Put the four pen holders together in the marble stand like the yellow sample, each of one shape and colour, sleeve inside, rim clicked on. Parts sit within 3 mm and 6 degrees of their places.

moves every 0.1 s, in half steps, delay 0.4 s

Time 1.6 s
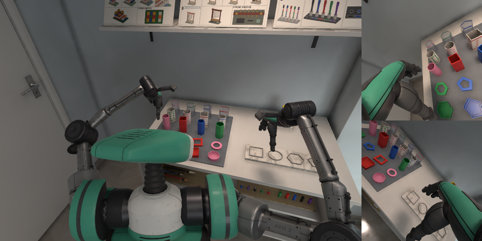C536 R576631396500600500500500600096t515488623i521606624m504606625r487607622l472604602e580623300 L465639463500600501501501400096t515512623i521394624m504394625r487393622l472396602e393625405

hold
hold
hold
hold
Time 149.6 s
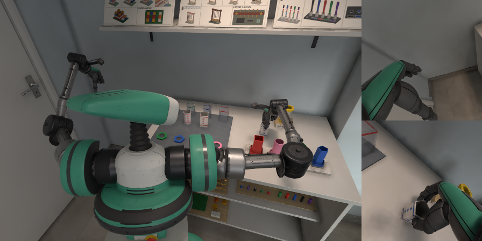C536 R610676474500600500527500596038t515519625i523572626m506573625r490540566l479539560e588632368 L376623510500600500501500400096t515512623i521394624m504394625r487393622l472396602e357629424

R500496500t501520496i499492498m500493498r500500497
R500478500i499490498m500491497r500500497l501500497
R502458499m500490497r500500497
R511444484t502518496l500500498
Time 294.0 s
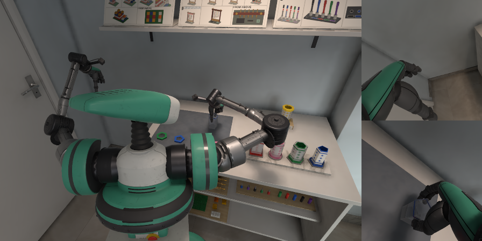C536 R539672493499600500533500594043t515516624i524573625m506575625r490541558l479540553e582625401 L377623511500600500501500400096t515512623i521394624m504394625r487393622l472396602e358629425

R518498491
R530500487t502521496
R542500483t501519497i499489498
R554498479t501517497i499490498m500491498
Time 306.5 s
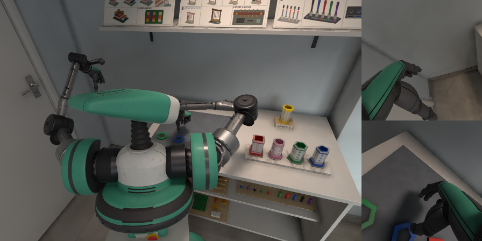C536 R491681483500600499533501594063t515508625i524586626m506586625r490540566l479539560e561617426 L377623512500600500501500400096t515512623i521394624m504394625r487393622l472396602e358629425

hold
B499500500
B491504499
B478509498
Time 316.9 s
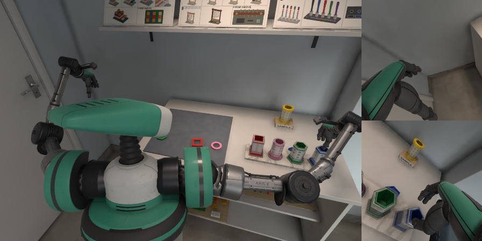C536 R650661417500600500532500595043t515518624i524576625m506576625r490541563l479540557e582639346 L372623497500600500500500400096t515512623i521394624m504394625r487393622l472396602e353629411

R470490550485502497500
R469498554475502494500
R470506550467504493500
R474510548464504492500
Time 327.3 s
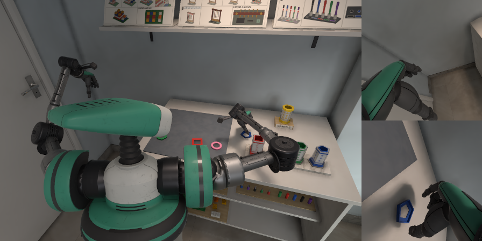C536 R585682476551586493515500599049t515503625i515591626m506543574r490540566l479539559e581631375 L372623497500600500500500400096t515512623i521394624m504394625r487393622l472396602e353629411

R496512495498498481500
R498508497499498486500
R498504497498498491500
R499502498
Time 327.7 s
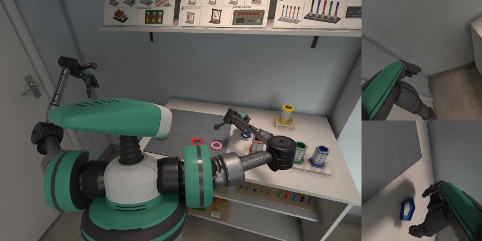C536 R585685475565576492513500599050t515502625i515592625m506543575r490540566l479539560e580631377 L372623497500600500500500400096t515512623i521394624m504394625r487393622l472396602e353629411

hold
hold
R500510500
R502520499
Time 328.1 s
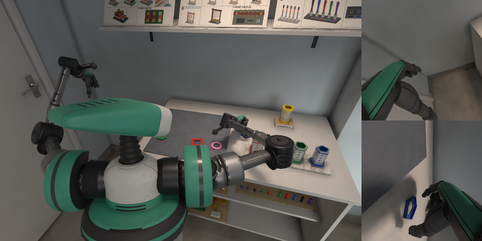C536 R584686474573568492511500599050t515502625i515592625m506543575r490540566l478539560e580632379 L372623497500600500500500400096t515512623i521394624m504394625r487393622l472396602e353629411

R502524499
R502522499
R499514498
hold
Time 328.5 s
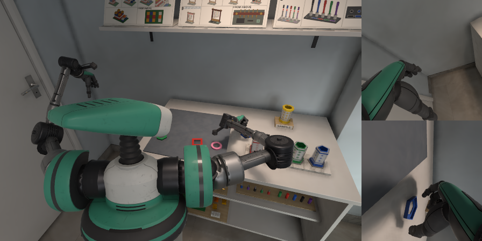C536 R584687474573568492511500599050t515502625i515592625m506543575r490540566l478539560e579632379 L372623497500600500500500400096t515512623i521394624m504394625r487393622l472396602e353629411

hold
Rt500502500i500497500
Rt500504500i500495500
hold
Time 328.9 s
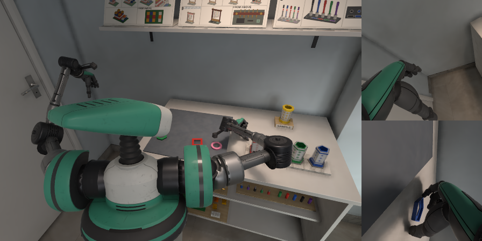C536 R584692474573568492511500599051t515502625i515592625m506543575r490540566l478539560e579633380 L372623497500600500500500400096t515512623i521394624m504394625r487393622l472396602e353629411

Rt501504500i501495500
Rt501504500i501494500
hold
Rt501504500i501494500
Rt501504500i501494500
hold
Rt500504500i500494500
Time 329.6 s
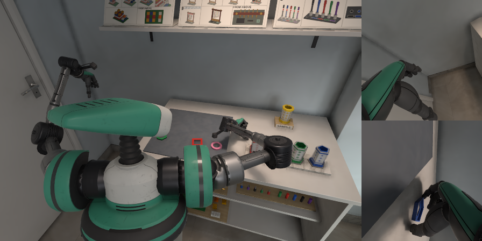C536 R584692474573568492511500599043t514507624i514586625m506543575r490540566l478539560e579633380 L372623497500600500500500400096t515512623i521394624m504394625r487393622l472396602e353629411

hold
Rt500499500i500499500
Rt501503500i501496500m500500499r500500499
Rt502508500i502492500m500500497r500500497l501501498
Rt502512499i502488499
Rm500500497r500500497l501501497
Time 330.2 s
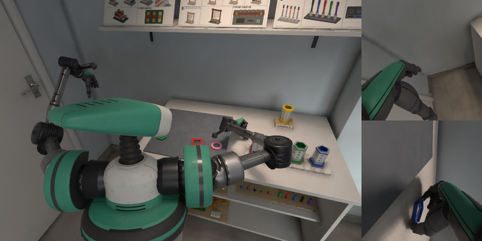C536 R584692474573568492511500599037t514510624i514581625m506543575r490540566l478539560e579633380 L372623497500600500500500400096t515512623i521394624m504394625r487393622l472396602e353629411

Rt501512499i501487499m500500497r500500497
R503494500501500504500m500500497r500500497l500500498
R503488500500500507500m500500497r500500497l500500498
R501480502500500510500m500500497r500500497l500500498
R498476501501500512500
R498480501502500516500m500500497r500501497l500501498
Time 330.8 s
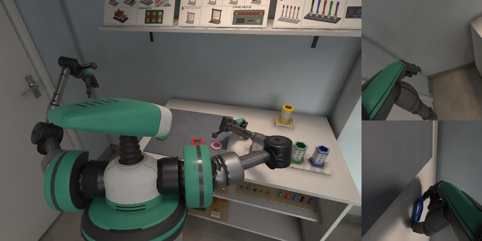C536 R584692474573568492511500599034t515512624i515580625m506543571r490540562l479540557e579633380 L372623497500600500500500400096t515512623i521394624m504394625r487393622l472396602e353629411

R500486503502500519500
R500490503503500523500m500500497l500501498
R498492504503500528500
R500494503503500530500t500512499m500501498r499501499l500501498
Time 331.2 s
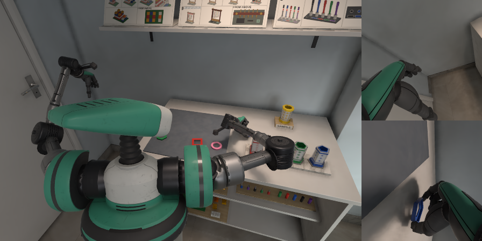C536 R584689475568573492511500599034t515512624i515579625m506544567r490540559l479540554e580632378 L372623497500600500500500400096t515512623i521394624m504394625r487393622l472396602e353629411

R499494506503500533500
R498494507503500533500
R499494506503502533500r500502499
R499494506503502533500
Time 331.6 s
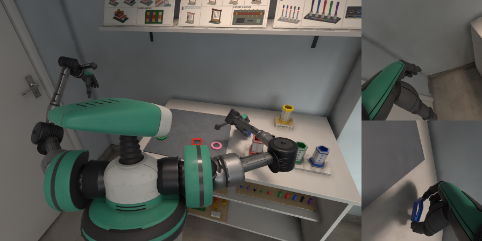C536 R583687475555583494511500599034t515512624i515579625m506544564r490541557l478541552e581632375 L372623497500600500500500400096t515512623i521394624m504394625r487393622l472396602e353629411

R498494504503500533500
R496494505503500533500
R499496506504500532500
R499498506504500532500
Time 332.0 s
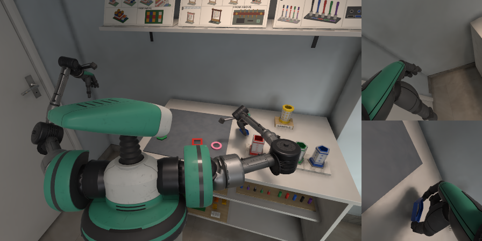C536 R582686477534594496511500599034t514512624i515579625m506545563r490542556l478542551e581632372 L372623497500600500500500400096t515512623i521394624m504394625r487393622l472396602e353629411

R499496506503500533500
R498496507503500533500
R496498505503500533500
R498498504503500533500
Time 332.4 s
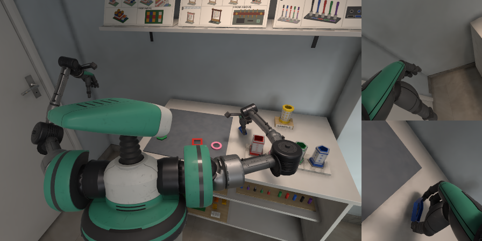C536 R581686478511599498511500599034t514512624i515579625m506545563r490543556l478542551e582632371 L372623497500600500500500400096t515512623i521394624m504394625r487393622l472396602e353629411

R499498506503500533500
R498500507503500533500e499496508
R496500505503502533500
R498496507506502534500
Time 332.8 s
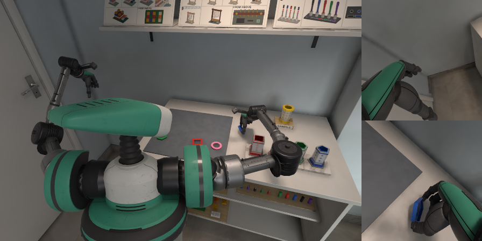C536 R579685479487599501511501599034t514512624i515579625m506545563r490543556l478542551e582632371 L372623497500600500500500400096t515512623i521394624m504394625r487393622l472396602e353629411

R498502504503500533500
R496500505503500533500
R496500505503500530500
R498500504502500526500
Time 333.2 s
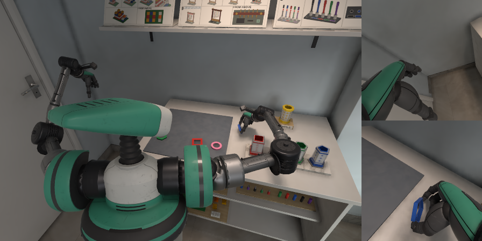C536 R578685481464593504511501599034t514512624i515579625m506545563r490543556l478542551e581632373 L372623497500600500500500400096t515512623i521394624m504394625r487393622l472396602e353629411

R498500504503502520500
R497500502502502516500
R498500501503500513500
hold
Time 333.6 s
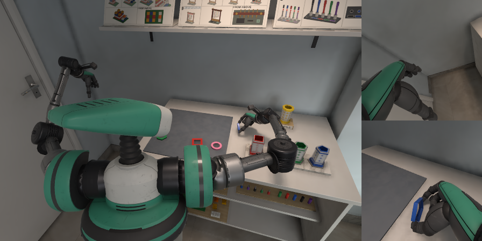C536 R577685482443582506511500599034t514512624i515579625m506545563r490543556l478542551e580633376 L372623497500600500500500400096t515512623i521394624m504394625r487393622l472396602e353629411

R500498500500500503500
hold
hold
R500506500497500502500
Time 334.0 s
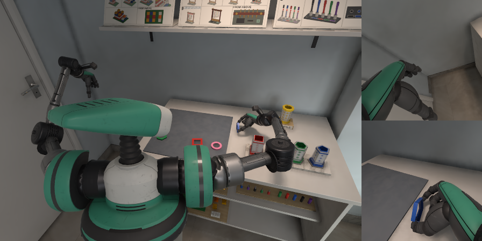C536 R576684483433574508511500599034t514512624i515579625m506545563r490543556l478542551e580635378 L372623497500600500500500400096t515512623i521394624m504394625r487393622l472396602e353629411

R500512500495500504500
R500512500495500504500
R500508500
R500504500
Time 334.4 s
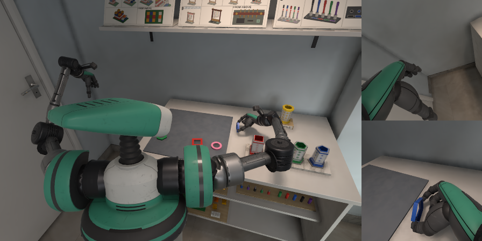C536 R576684483432573508511500599034t514512624i515579625m506545563r490543556l478542551e580635378 L372623497500600500500500400096t515512623i521394624m504394625r487393622l472396602e353629411

R502502499t500509499i501490499
Rt500503500i500497500
Rt500499500i500501500
Rt500499500i500502500
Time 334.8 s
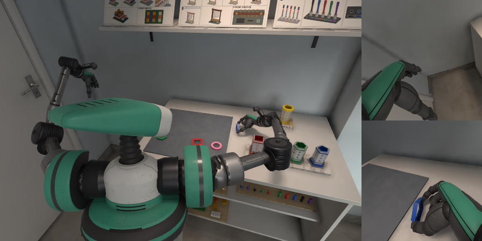C536 R576686483431572506511503599034t514512624i515579625m506545563r490543556l478542551e579636380 L372623497500600500500500400096t515512623i521394624m504394625r487393622l472396602e353629411

Rt500498500i500502500
Rt500498500i500502500
Rt500495500i500506500m500500502r500499501l500499501
Rt500490500i500511500m500499506r500499502
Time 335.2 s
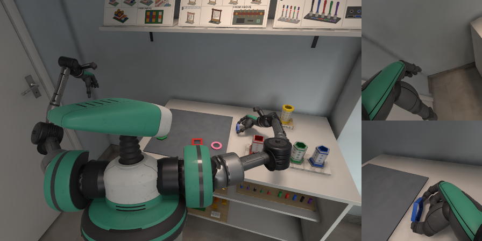C536 R576687483431572506511503599036t514511624i515580626m506545563r490543556l478542551e579636380 L372623497500600500500500400096t515512623i521394624m504394625r487393622l472396602e353629411

Rt500492500m500498507r500498506l501498505
Rt501495500m500499507r500499504l501499504
Rt501499500m500500505r500499507l501499506
Rm500501504r500499505l500499504
Rl500499504
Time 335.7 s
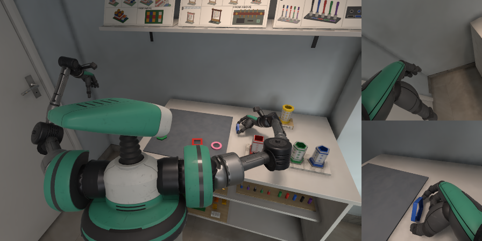C536 R576687483431572506511503599045t514506624i515587626m506544565r490542557l478541551e579636380 L372623497500600500500500400096t515512623i521394624m504394625r487393622l472396602e353629411

R497498500500500493500
R497496500499500486500r500500501
R496492501499500478500
R494492499498500474500
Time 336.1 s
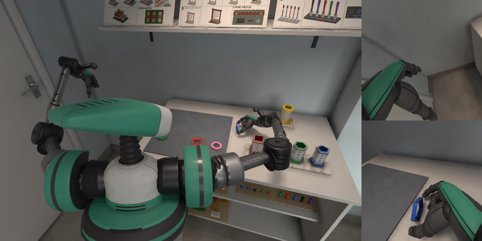C536 R576687483431572506511503599052t515501624i515592626m506543573r490541564l479540558e579636380 L372623497500600500500500400096t515512623i521394624m504394625r487393622l472396602e353629411

R493492500498498468500
R494494499499498466500
R493492500498500464500
R493492500498500464500
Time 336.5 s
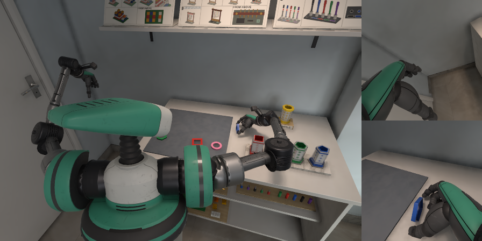C536 R576687483438578505512503599052t515501624i515592626m506544574r490540566l478539560e580635378 L372623497500600500500500400096t515512623i521394624m504394625r487393622l472396602e353629411

R492492499498498461500
R492496499498498461500
R492496499498500464500e501488502
R493496500498500464500
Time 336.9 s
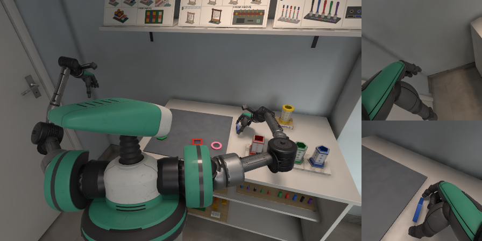C536 R575686483458591503512502599052t515501624i515592626m506544574r490540566l478539560e581632375 L372623497500600500500500400096t515512623i521394624m504394625r487393622l472396602e353629411

R491496502498500464500
R493500500497498467500
R494500499497498467500
R494500499497500467500
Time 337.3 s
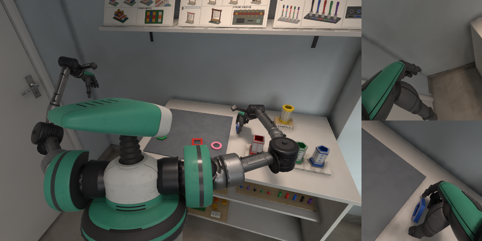C536 R574685483483599501512501599052t515501624i515592626m506544574r490540566l478539560e581631375 L372623497500600500500500400096t515512623i521394624m504394625r487393622l472396602e353629411

R493500500496500465500
R493502500496500465500
R493504500496500462500
R493504500496500462500
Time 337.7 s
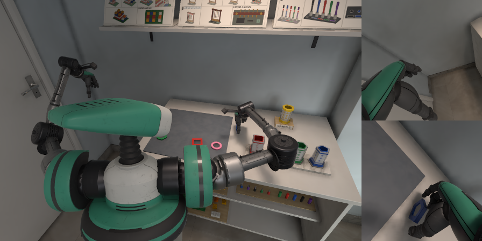C536 R574685483508600499512500599052t515501624i515592626m506544574r490540566l478539560e580630376 L372623497500600500500500400096t515512623i521394624m504394625r487393622l472396602e353629411

R493504500496500462500
R493504500498498464500e488490527
R494506499495498464500
R494504499496500465500
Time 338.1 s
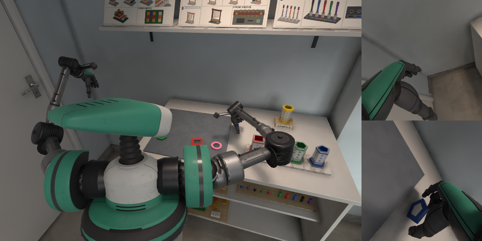C536 R574685483533594496512500599052t515501624i515592626m506544574r490540566l478539560e579629380 L372623497500600500500500400096t515512623i521394624m504394625r487393622l472396602e353629411

R494506499497500467500
R496504501498500471500
R497506500496500475500
R497504500497500480500
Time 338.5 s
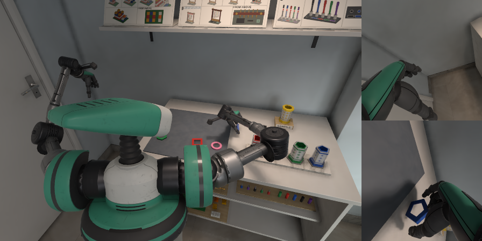C536 R573686483557582493511500599052t515501624i515592626m506544574r490540566l478539560e577627386 L372623497500600500500500400096t515512623i521394624m504394625r487393622l472396602e353629411

R497500500499500488500
hold
hold
hold
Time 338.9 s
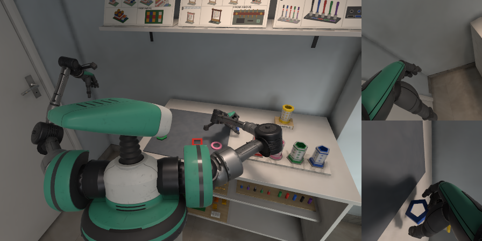C536 R573686483573568491512500599052t515501624i515592626m506544574r490540566l478539560e574628392 L372623497500600500500500400096t515512623i521394624m504394625r487393622l472396602e353629411

R502502499
R502504499500498500500t500503500i500498500
Rt500505500i500496500
hold
Rt500505500i500496500
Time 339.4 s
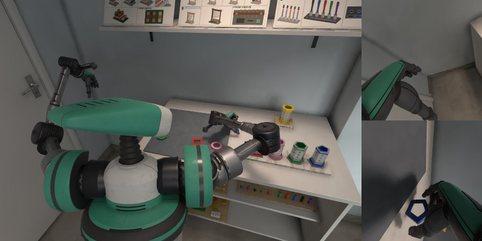C536 R573686483576564491512500599052t515501624i515592626m506544574r490540566l478539560e573628393 L372623497500600500500500400096t515512623i521394624m504394625r487393622l472396602e353629411

Rt500504500i500496500
Rt500504500i500496500
Rt500504500i500496500
Rt500504500i500496500
Rt500504500i500496500
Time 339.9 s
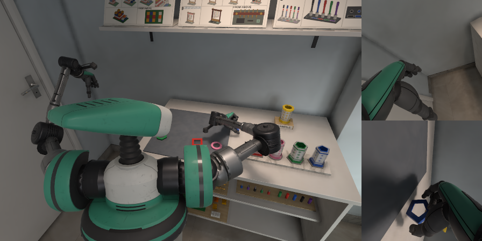C536 R573687483576564491511500599045t515506624i515588626m506544574r490540566l478539560e573628393 L372623497500600500500500400096t515512623i521394624m504394625r487393622l472396602e353629411

Rt500504500i500495500
hold
Rt500502500
Rt500506499i501493499m500500498r500500498l501500498
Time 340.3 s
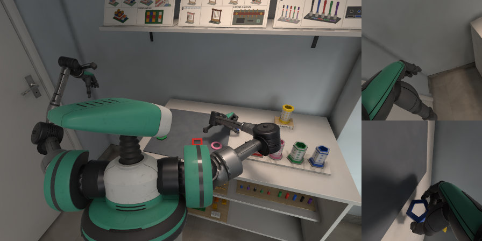C536 R573687483576564491511500599037t515511624i515583626m506544574r490540566l478539560e573628393 L372623497500600500500500400096t515512623i521394624m504394625r487393622l472396602e353629411

Rt500511499i501489499m500500497r500500497
Rt501511499m500500497l501501497
Rt501513499i501488499m500500497r500500497
R499498498m500500497r500500497l501500497
R500488500501500502500m500500497l500500498
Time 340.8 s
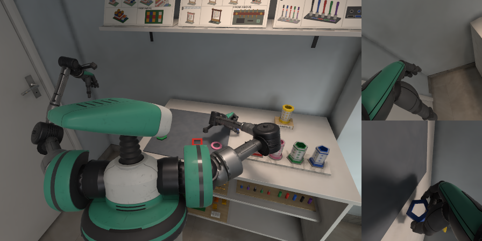C536 R573687483576564491511500599035t515512624i515580626m506544574r490540566l478539559e573628393 L372623497500600500500500400096t515512623i521394624m504394625r487393622l472396602e353629411

R502476499502500506500m500500497r500500497l500500498
R508468497501502512500m500500497l500500498
R518466494504506515500
R531470488505510519500m500500497r500501497l500501498
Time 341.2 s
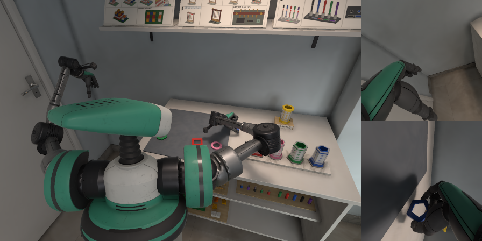C536 R573687483576564491511500599033t515513624i515579625m506544569r490540561l479540556e573628393 L372623497500600500500500400096t515512623i521394624m504394625r487393622l472396602e353629411

R541478484507514522500
R547480482508514524500
R549480482508516524500m500501498r499501499l500501499
R551480481507516525500
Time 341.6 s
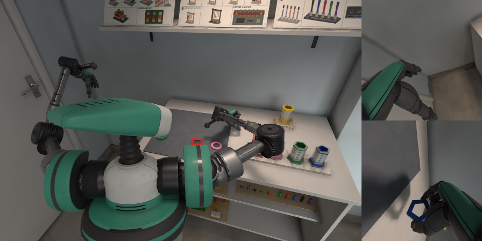C536 R575681482570571491514499599033t515513624i515579625m506544566r490540559l479540553e575627389 L372623497500600500500500400096t515512623i521394624m504394625r487393622l472396602e353629411

R549480482507516525500
R548480481507516525500r500502499
R551480481508516524500
R551480481508514524500
